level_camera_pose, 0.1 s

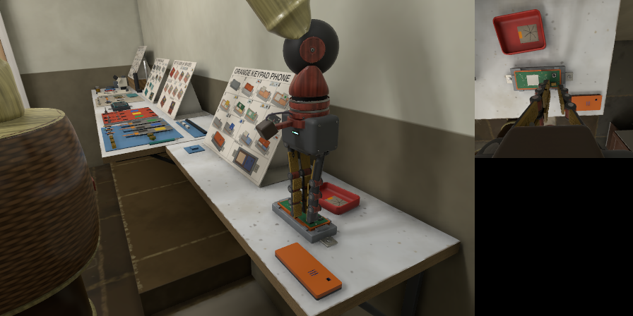R 112 295 481, 1 100 0, 44 -1 -90, 17. Base. Camera 1112, -2 36 93, 100 6 0
R528574370501600500544499410017 B500500500

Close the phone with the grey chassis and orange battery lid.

R528572368501600500533500406057
